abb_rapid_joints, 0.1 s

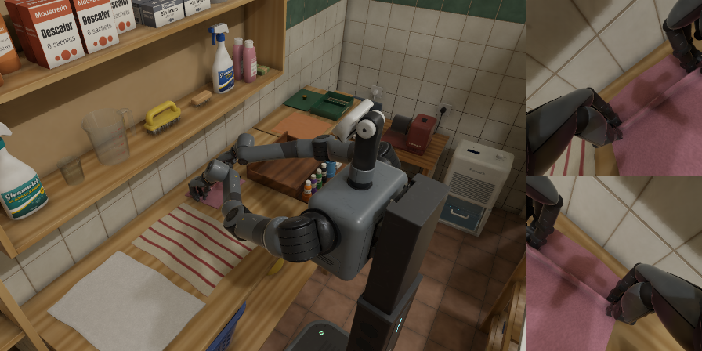R joints 61 31 -66 51 55 -41 30, 775 -173 839, 1 0 -100, 98 18 1, 0, tips 16 36 124, 24 53 125, 6 52 125, -13 40 61. L joints 60 5 -54 42 18 -60 65, 741 2 839, 1 1 -100, -98 -18 -1, 0, tips 16 -37 124, 24 -54 126, 6 -54 125, -13 -48 121. Torso joints 665. Base. Camera -297 793 1969, 51 -59 -62, -76 -65 0
T_ROB_R: MoveAbsJ [61.0,31.4,-66.3,51.5,55.0,-40.8,30.4], vmax, fine, tool0;
T_ROB_R: g_MoveTo 0.4;
T_ROB_R: Set_thumb [16.0,35.5,124.1];
T_ROB_R: Set_index [23.9,52.5,125.4];
T_ROB_R: Set_middle [5.6,52.2,124.6];
T_ROB_R: Set_ring [-13.2,40.3,60.8];
T_ROB_L: MoveAbsJ [60.0,4.7,-54.3,41.9,18.2,-60.4,64.9], vmax, fine, tool0;
T_ROB_L: g_MoveTo 0.4;
T_ROB_L: Set_thumb [16.0,-36.8,124.3];
T_ROB_L: Set_index [24.1,-54.0,125.7];
T_ROB_L: Set_middle [5.6,-53.6,124.9];
T_ROB_L: Set_ring [-12.7,-48.1,121.3];
Set_torso [664.6];
Set_base [0.0,0.0,0.0];

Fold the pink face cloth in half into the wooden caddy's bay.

T_ROB_R: MoveAbsJ [61.2,30.7,-66.5,50.1,55.5,-40.6,29.7], vmax, fine, tool0;
T_ROB_R: g_MoveTo 0.0;
T_ROB_R: Set_thumb [19.2,60.5,114.3];
T_ROB_R: Set_index [22.9,38.8,120.0];
T_ROB_R: Set_middle [5.6,42.6,119.1];
T_ROB_R: Set_ring [-13.2,40.8,58.2];
T_ROB_L: MoveAbsJ [60.3,4.3,-54.4,40.5,18.6,-59.8,64.7], vmax, fine, tool0;
T_ROB_L: g_MoveTo 0.0;
T_ROB_L: Set_thumb [19.2,-62.0,114.6];
T_ROB_L: Set_index [23.0,-38.6,119.5];
T_ROB_L: Set_middle [5.6,-46.3,121.4];
T_ROB_L: Set_ring [-12.2,-48.8,121.3];
